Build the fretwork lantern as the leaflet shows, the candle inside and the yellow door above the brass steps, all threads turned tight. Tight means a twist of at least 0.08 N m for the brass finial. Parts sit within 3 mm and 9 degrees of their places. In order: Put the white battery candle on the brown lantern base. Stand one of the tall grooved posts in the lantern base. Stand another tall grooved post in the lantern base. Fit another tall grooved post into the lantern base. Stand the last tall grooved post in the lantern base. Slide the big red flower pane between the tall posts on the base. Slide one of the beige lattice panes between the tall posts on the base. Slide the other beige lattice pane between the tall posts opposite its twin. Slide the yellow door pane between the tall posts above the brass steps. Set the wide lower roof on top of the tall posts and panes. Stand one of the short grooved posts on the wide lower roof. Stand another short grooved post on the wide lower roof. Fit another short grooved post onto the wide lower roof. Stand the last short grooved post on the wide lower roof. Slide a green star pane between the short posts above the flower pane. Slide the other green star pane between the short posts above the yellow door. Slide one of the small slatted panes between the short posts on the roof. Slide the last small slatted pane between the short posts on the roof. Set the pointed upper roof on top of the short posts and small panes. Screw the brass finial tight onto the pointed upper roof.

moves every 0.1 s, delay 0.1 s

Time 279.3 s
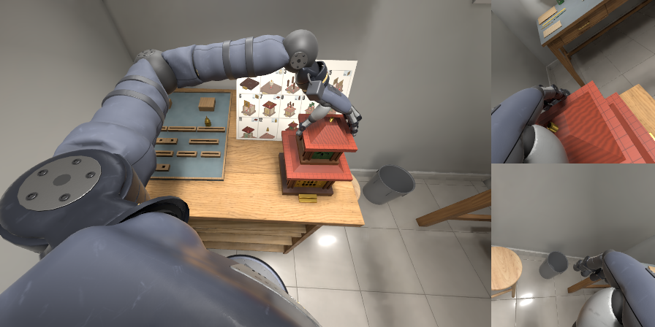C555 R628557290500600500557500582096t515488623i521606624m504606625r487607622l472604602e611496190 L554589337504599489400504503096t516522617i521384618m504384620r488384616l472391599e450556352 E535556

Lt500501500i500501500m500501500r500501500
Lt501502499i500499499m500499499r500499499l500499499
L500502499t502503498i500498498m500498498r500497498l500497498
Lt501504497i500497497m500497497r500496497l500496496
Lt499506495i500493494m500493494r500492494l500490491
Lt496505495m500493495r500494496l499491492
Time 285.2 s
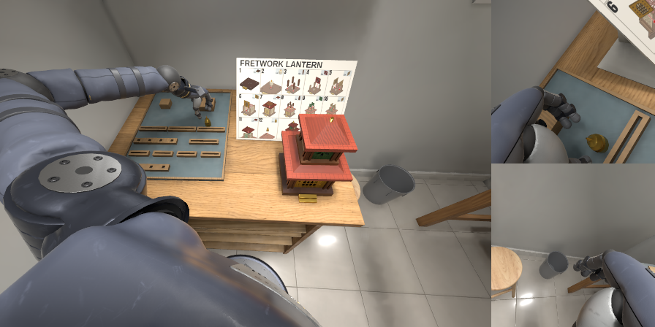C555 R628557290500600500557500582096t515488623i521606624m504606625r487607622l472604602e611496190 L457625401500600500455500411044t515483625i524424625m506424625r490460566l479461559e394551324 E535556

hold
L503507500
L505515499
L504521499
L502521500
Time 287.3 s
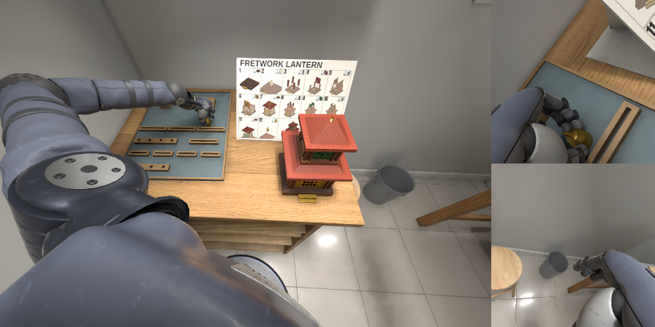C555 R628557290500600500557500582096t515488623i521606624m504606625r487607622l472604602e611496190 L458637401500600500455500411018t515469624i524437625m506436625r490460562l479461556e397555327 E535556

L508471495500502500500i499508498r500500497l500500498
L517464489500505500500
L527463482500507500500r500499497l500499498
L534465477500509500500
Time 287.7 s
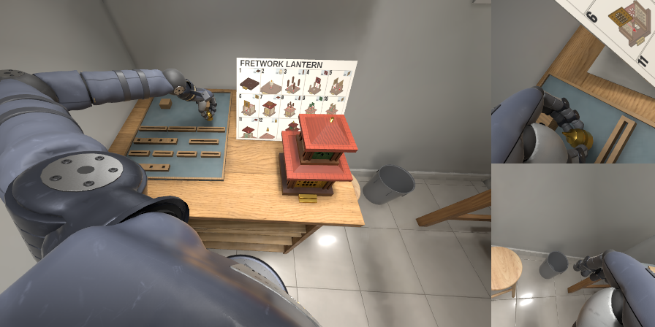C555 R628557290500600500557500582096t515488623i521606624m504606625r487607622l472604602e611496190 L463624398500600500451500413018t515470624i524437625m507436625r490460559l479460553e395552325 E535556

L538468474500510500500
L540469474500511500500r500499499l500499499
L540470473499511500500e508498510
L540469474499511500500e510497513
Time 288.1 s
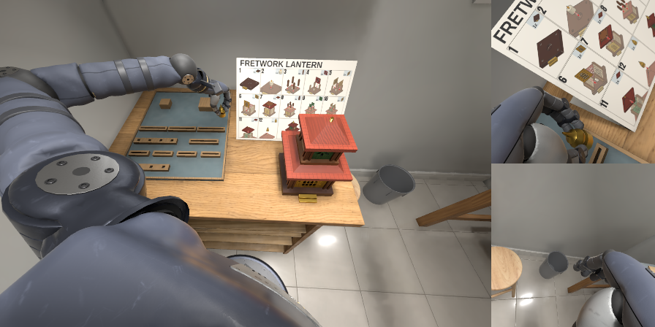C555 R628557290500600500557500582096t515488623i521606624m504606625r487607622l472604602e611496190 L479610387500600500438500421018t515470624i524437625m507436625r490459557l478459552e396552326 E535556

L540469474500511500500r499499499
L539470474500511500500
L539470474500511500500
L540469474500511499500
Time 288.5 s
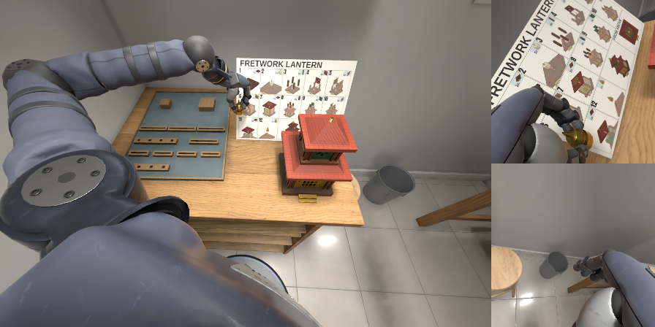C555 R628557290500600500557500582096t515488623i521606624m504606625r487607622l472604602e611496190 L496597376499600500427500432018t515470624i524437625m507436625r490458556l478458551e402551331 E535556

L540469474499510500500
L539470473499510500500
Re500501500 L540470474500511500500e532492520
L540470474500511500500
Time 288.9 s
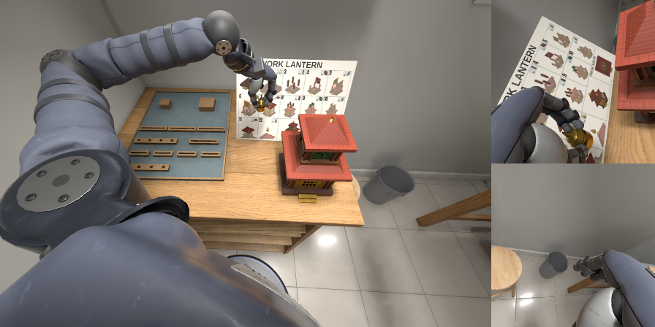C555 R628557290500600500557500582096t515488623i521606624m504606625r487607622l472604602e611496190 L513585364499600500417499445018t515470624i524437625m507436625r490458556l478458551e413551340 E535556

L539469474500510500500
L539469473500510499500
L539469473500511499500
L540470474500511500500
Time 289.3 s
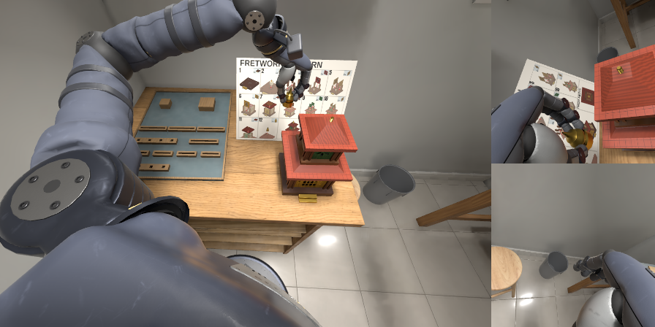C555 R628557290500600500557500582096t515488623i521606624m504606625r487607622l472604602e611496190 L530571353500600500409500458018t515470624i524437625m507436625r490458556l478458551e429546348 E535556

L540472474500511500500e543484509
L539477474500511500500e543482505
L533489477500509500500
L526502482500507499500
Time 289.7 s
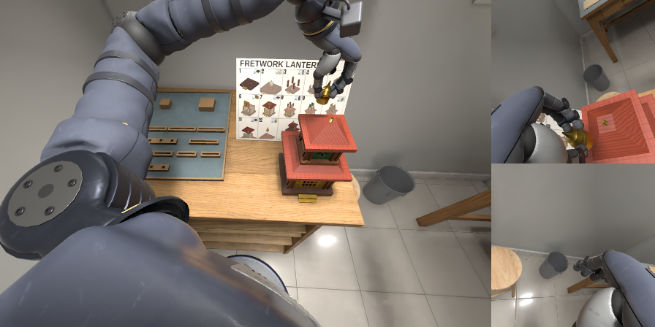C555 R628557290500600500557500582096t515488623i521606624m504606625r487607622l472604602e611496190 L547561342499600500403499474018t515470624i524437625m507436625r490458556l478458551e448540352 E535556

L516513489499504499500
L507518495499502499500
L501512499
hold
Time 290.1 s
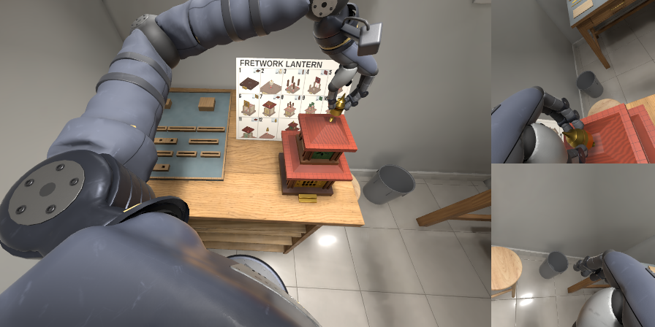C555 R628557290500600500557500582096t515488623i521606624m504606625r487607622l472604602e611496190 L553566338500600499402500479018t515470624i524437625m507436625r490458556l478458551e455541352 E535556

hold
hold
hold
L500500500e497484498
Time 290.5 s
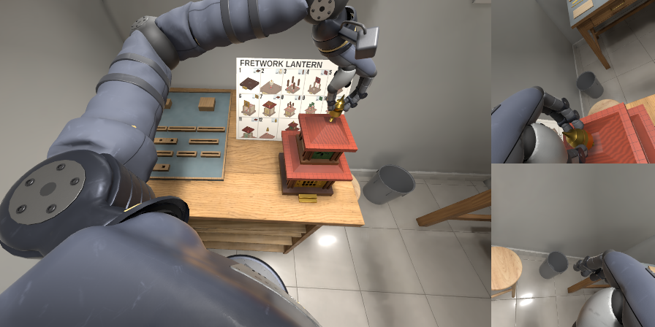C555 R628557290500600500557500582096t515488623i521606624m504606625r487607622l472604602e611496190 L553566338500600500402500479018t515470624i524437625m507436625r490458556l478458551e455542353 E535556

Le492470496
L499499500501500500500e492466494
Le493468493
Le494469492
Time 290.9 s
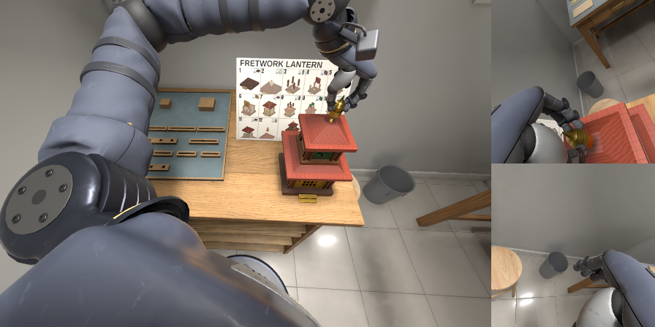C555 R628557290500600500557500582096t515488623i521606624m504606625r487607622l472604602e611496190 L553567338500600500402500479018t515470624i524437625m507436625r490458556l478458551e452532351 E535556

Le496467490
Le497467488
Le499467487
Le500468486
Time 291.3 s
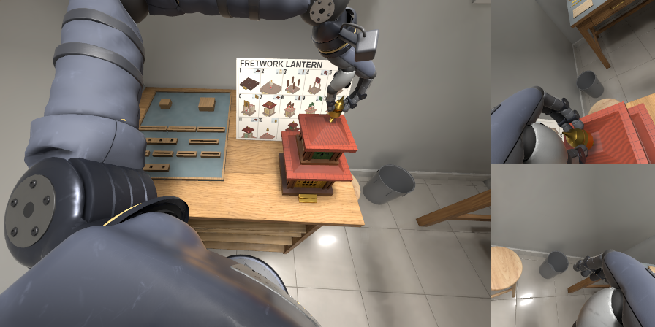C555 R628557290500600500557500582096t515488623i521606624m504606625r487607622l472604602e611496190 L553567338500600500402500479018t515470624i524437625m507436625r490458556l478458551e450518347 E535556

Le502468484
Le503470483
Le505470481
Le506471480
